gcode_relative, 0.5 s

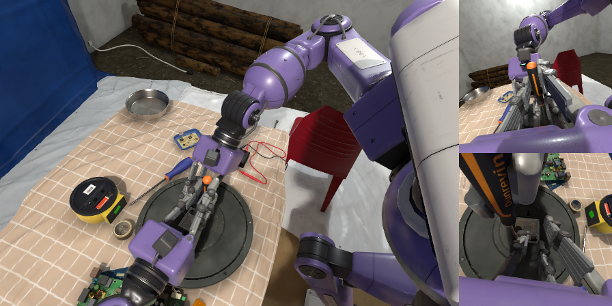R 537 -84 69, 20 61 -77, 96 -29 2, 21. L 502 -59 178, -14 -99 0, -99 14 0, 18. Camera 409 187 608, 14 -64 -76, -95 -31 9

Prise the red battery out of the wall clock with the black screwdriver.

T1 G91 G1 X0.3 Y1.1 Z-2.6 A0.0 B0.0 C0.0 S21.6
T2 G91 G1 X-0.5 Y0.0 Z-1.5 A0.0 B0.0 C0.0 S8.5
